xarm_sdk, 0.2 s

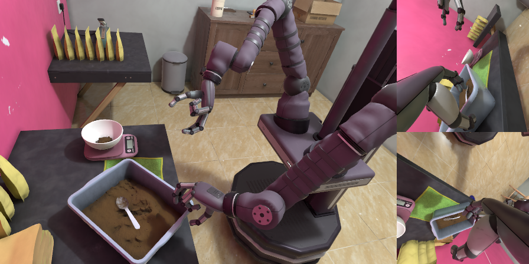R 659 19 261, 91 23 -35, -41 49 -77, 82, tips 13 7 140, 21 103 140, 4 103 141, -9 30 61, -21 31 56. L 670 275 93, 54 -13 -83, -44 80 -41, 60, tips 15 -4 139, 24 -79 140, 7 -80 140, -9 -32 70, -22 -32 63. Camera 824 692 735, -27 -74 -61, -96 25 13
right.set_servo_cartesian([658.9, 19.2, 260.7, -114.3, 32.4, -89.6])
right.set_gripper_position(607)
right.move_thumb(12.6, 6.7, 140.0)
right.move_index(20.9, 103.2, 140.4)
right.move_middle(3.7, 103.3, 140.7)
right.move_ring(-8.8, 29.6, 61.1)
right.move_little(-21.4, 30.6, 56.4)
left.set_servo_cartesian([669.9, 275.0, 92.8, -153.8, 21.8, -140.6])
left.set_gripper_position(446)
left.move_thumb(14.6, -4.4, 139.3)
left.move_index(23.9, -78.9, 140.1)
left.move_middle(6.6, -79.8, 140.3)
left.move_ring(-9.0, -32.1, 70.1)
left.move_little(-22.4, -31.8, 62.6)

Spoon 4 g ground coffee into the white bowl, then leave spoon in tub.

right.set_gripper_position(608)
right.move_thumb(12.6, 6.6, 140.0)
right.move_index(20.9, 103.3, 140.3)
right.move_middle(3.7, 103.2, 140.8)
right.move_ring(-8.8, 30.0, 61.6)
right.move_little(-21.3, 30.5, 56.4)
left.set_servo_cartesian([667.4, 278.4, 124.7, -153.8, 21.8, -140.6])
left.set_gripper_position(448)
left.move_thumb(15.3, -3.8, 139.7)
left.move_index(23.9, -79.1, 140.1)
left.move_middle(6.7, -79.9, 140.3)
left.move_ring(-9.0, -32.1, 70.2)
left.move_little(-22.4, -31.8, 62.0)
